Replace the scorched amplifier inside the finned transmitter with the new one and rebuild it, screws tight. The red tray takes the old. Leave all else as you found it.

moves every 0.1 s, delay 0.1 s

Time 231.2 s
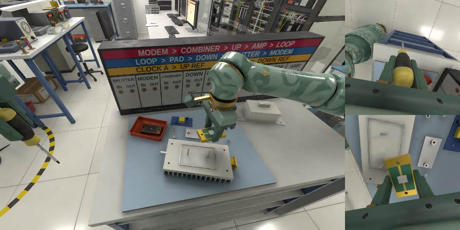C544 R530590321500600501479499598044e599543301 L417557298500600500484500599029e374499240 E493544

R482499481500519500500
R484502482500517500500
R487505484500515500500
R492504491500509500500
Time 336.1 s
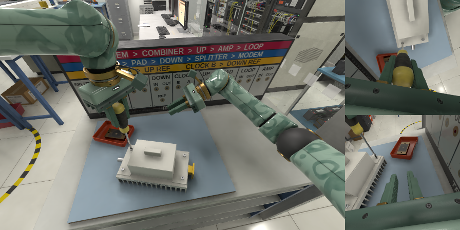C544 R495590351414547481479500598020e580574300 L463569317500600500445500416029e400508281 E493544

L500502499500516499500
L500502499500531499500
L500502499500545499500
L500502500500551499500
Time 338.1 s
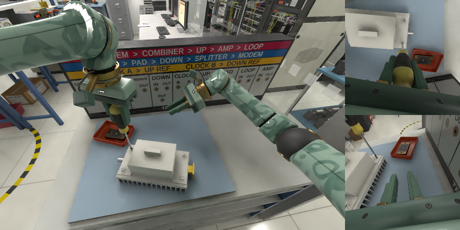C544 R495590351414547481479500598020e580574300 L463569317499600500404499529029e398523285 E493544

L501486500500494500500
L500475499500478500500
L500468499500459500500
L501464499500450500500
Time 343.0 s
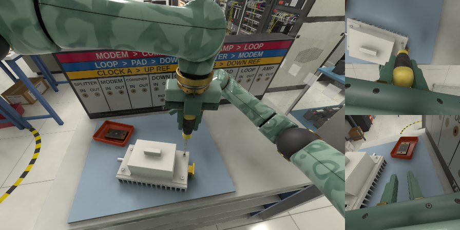C544 R495590351414547481479500598020e580574300 L509568310500600501599501484029e440506291 E493544

L499503499499553499500
L500503499499554500500
L500503499499554500500
L500503499499554500500
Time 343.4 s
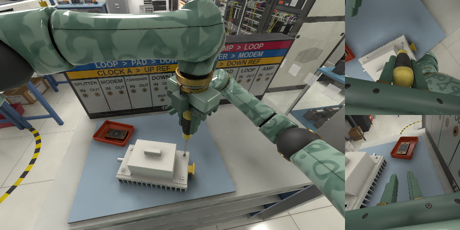C544 R496590351414547481479500598020e580574300 L509568310500600501558501419029e438516295 E493544

L499503499499553500500
L499503499499554500500e503529505
L499503499499554500500
L500503499499554500500
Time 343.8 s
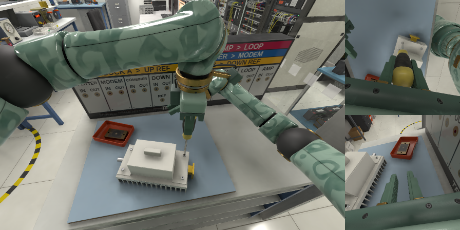C544 R495590351414547481479500598020e580574300 L509568310500600501493501400029e439526297 E493544

L500502499499553500500
L499502499499553499500
L499503499499554499500e500512500
L499503499500554500500e500505500
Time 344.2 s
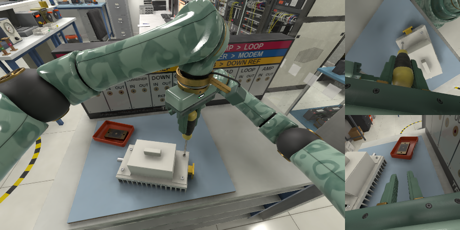C544 R495590351414547481479500598020e580574300 L509568310500600500417500444029e441534298 E493544

L500503499500554500500e500504500
L500503500499554500500e500502500
L500503500499554500500e500502500
L500503499500554500500e499503500
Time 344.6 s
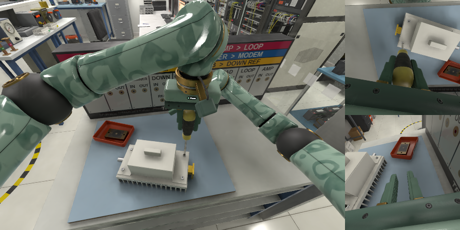C544 R495590351414547481479500598020e580574300 L509568311500600500402500520029e441535298 E493544

L500503499500554500500e499502500
L500503499500554500500e499502500
L500503500500553500500e499503500
L500503500499553500500e500503500
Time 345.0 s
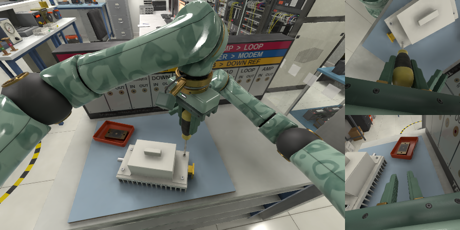C544 R495590351414547481479500598020e580574300 L509568310500600501446499584029e441535298 E493544

L500503500500554500500
L500503499500554500500
L499503499500554500500
L499503500500553499500
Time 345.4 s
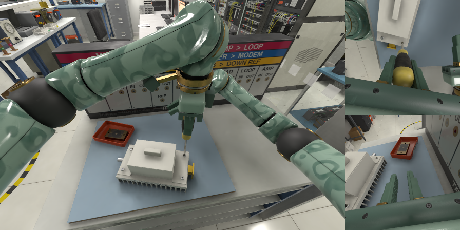C544 R495590351414547481479500598020e580574300 L509568310500600500512500599029e442538298 E493544

L499503500499550499500
L500502500500531500500
L500502499500512500500
hold
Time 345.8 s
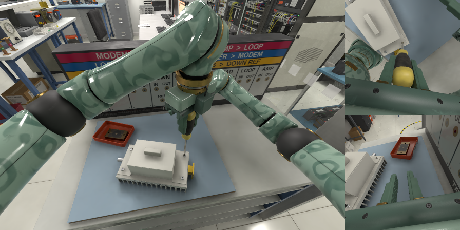C544 R495590351414547481479500598020e580574300 L509568310500600500577500564029e444544297 E493544

L500502500
L500502500499499500500
L500498500500495500500
L500494499500487500500
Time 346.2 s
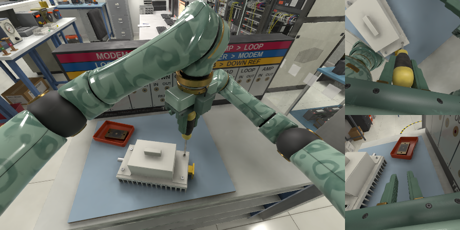C544 R495590351414547481479500598020e580574300 L509568310500600500578500562029e445544297 E493544

L500493499500470500500
L499496500500454500500
L499499500500446500500
L500499500500444500500e492482500
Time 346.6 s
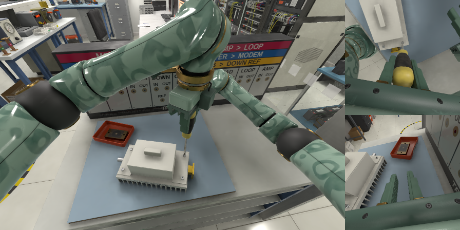C544 R495590351414547481479500598020e580574300 L509567310499600500546500589029e443538298 E493544

L500499499500444500500
L499499499500445500500
L499499500501445500500
L499499500501445500500
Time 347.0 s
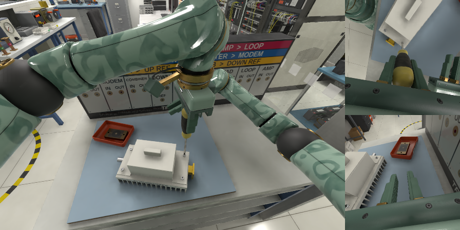C544 R495590350414547481479500598020e580574299 L509566310500600500464500593029e440528297 E493544

L500499500500444500500
L500499500500444500500
L500499500500445500500
L499499499500445500500
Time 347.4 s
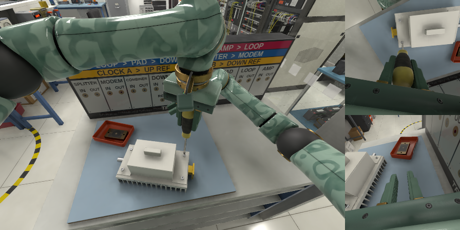C544 R496590350414547481479500598020e580574300 L509566311500600500411500546029e438517295 E493544

L499499499500444500500
L499499500500444500500
L500499500500445501500
L500499500500445501500
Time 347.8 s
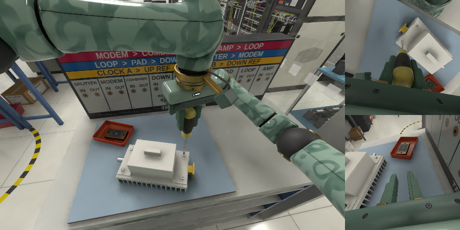C544 R496590350414547481479500598020e580574300 L508566311500600500411501455029e438507292 E493544

L500499499500444500500
L499499499500445500500
L499499500500445500500
L500499500500444500500e504490494
